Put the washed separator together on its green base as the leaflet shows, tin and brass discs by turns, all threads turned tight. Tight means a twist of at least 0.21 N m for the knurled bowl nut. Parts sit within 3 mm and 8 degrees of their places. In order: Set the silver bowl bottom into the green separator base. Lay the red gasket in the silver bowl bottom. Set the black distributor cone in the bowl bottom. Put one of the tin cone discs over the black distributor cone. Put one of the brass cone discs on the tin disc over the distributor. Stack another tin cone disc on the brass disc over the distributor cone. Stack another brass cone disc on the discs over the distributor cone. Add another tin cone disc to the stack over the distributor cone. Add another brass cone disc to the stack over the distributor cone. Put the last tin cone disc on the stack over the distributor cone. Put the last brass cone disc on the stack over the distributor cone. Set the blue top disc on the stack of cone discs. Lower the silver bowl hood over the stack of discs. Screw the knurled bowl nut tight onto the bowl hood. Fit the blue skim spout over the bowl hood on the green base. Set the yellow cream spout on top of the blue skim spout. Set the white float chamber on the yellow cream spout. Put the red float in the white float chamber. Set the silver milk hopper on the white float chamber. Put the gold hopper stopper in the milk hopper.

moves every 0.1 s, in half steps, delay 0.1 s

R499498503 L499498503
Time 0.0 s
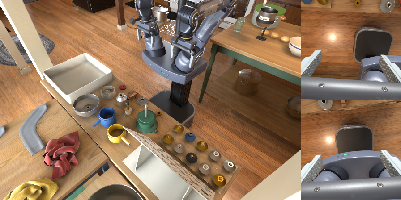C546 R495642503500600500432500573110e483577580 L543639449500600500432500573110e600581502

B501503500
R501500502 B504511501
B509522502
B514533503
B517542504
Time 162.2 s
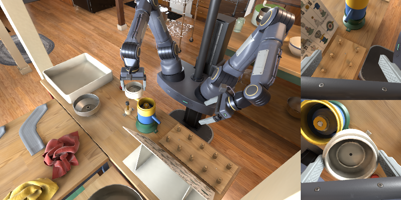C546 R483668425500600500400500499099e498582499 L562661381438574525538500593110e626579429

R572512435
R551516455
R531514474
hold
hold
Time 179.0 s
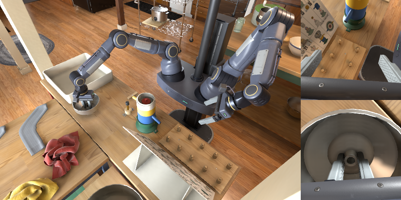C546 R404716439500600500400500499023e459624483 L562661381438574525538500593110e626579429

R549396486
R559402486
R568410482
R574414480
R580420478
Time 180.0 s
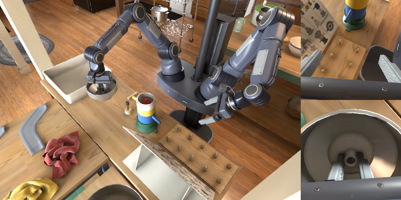C546 R440674428499600500400499499023e482593490 L562661381438574525538500593110e626579429

R597446474
R598452473
R603458473
R603466473
R604474471
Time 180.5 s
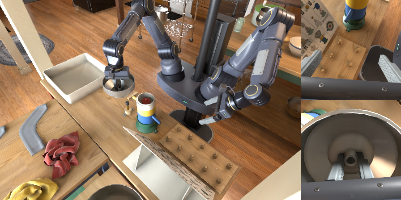C546 R466662421499600500400499499023e493586493 L562661381438574525538500593110e626579429

R607484472
R607500472
R598512473
R578518480
R552518488
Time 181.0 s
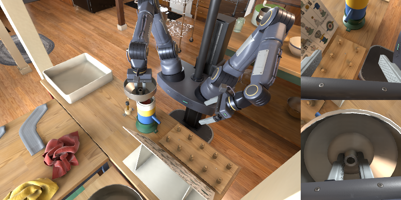C546 R492661413500600500400500499023e500584490 L562661381438574525538500593110e626579429

R524510496
hold
hold
R499498503
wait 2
R499498503
R498498504
hold
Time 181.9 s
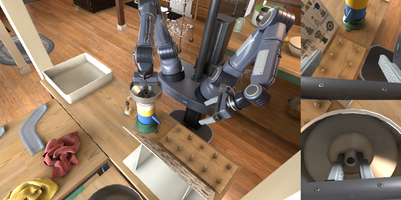C546 R497664412500600500400500498023e502584488 L562661381438574525538500593110e626579429

hold
hold
R501502502
R499506503
R499510503
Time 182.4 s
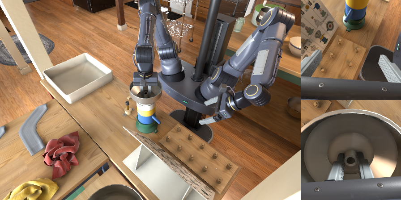C546 R497664412500600500400500498023e502584488 L562661381438574525538500593110e626579429

R499510503
R502508503
R502508503500500500512
hold
R499500503
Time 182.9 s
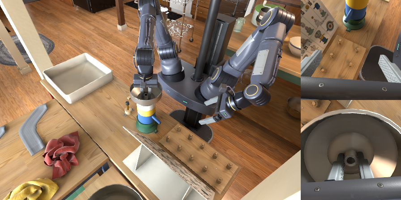C546 R497667412500600500400500498023e501584487 L562661381438574525538500593110e626579429

hold
hold
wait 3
R498482508
R496462515500500500504
R492434527
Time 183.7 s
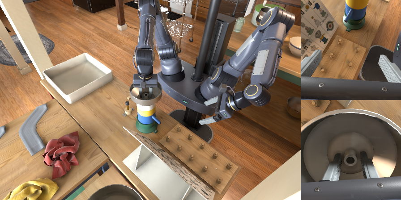C546 R497666413500600500400500499035e501584487 L562661381438574525538500593110e626579429

R486416539
R479410551496498501500
R472420561493496500500
R461446571492494498500
R454478574492494498500
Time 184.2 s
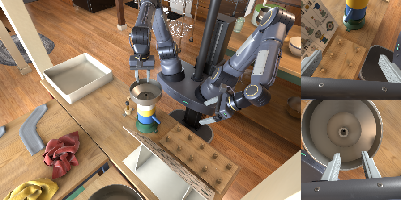C546 R492646423500600497400500497039e503580502 L562661381438574525538500593110e626579429

R448518573490492500500
R448550565488492501500
R452576550487492499500
R457586532489492498500
R462596519490492500500
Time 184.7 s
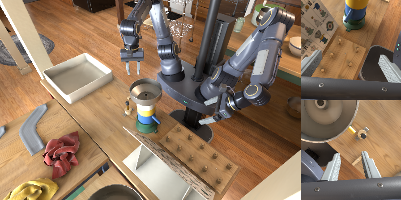C546 R479653439501599487400500490039e504579519 L562661382438574525538500593110e626579429

R466598507490494500500
R473598497487494499500
R475600488487492499500
R477600482490494500500
R483594475493496500500
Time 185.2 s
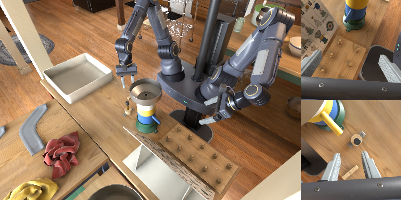C546 R471679440504597478401500484039e498581514 L562661381438574525538500593110e626579429

R488572476
R493548483497498499500
R496522491
hold
hold
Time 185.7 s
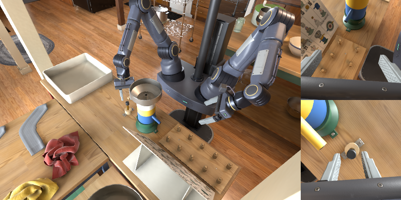C546 R468696435505597474402500481039e488586503 L562661381438574525538500593110e626579429

hold
hold
hold
R502508503
R501520504
R501534504
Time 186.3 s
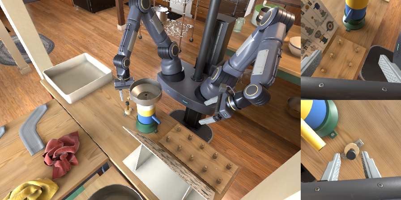C546 R468697435505596474402500481039e488587503 L562661381438574525538500593110e626579429

R501538502
R502534503
R502526503
R501514502
hold
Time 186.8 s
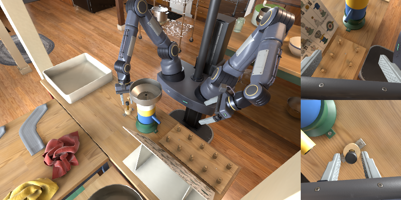C546 R468705435505596474402500481039e485590498 L562661381438574525538500593110e626579429

hold
R499498503500500500473
hold
hold
hold
hold
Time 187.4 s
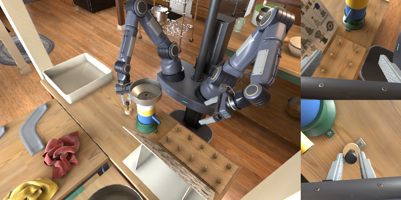C546 R467706435505597474402500481021e484590498 L562661381438574525538500593110e626579429

hold
R501496502
R501482502
R501464502
R502444503
R503426508
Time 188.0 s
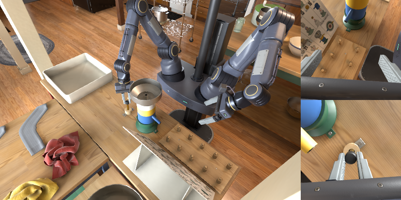C546 R468702435505597474402500481021e486589500 L562661381438574525538500593110e626579429

R506408513
R510392515
R514386513
R517382507
R519386504
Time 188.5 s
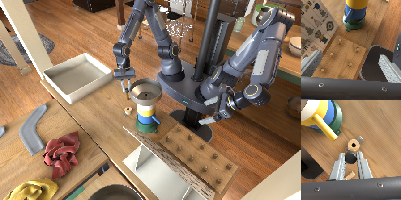C546 R469678438505596474402500481021e497582514 L562661382438574525538500593110e626579429

R522388500
R527386496
R530388491
R536390485
R540394477
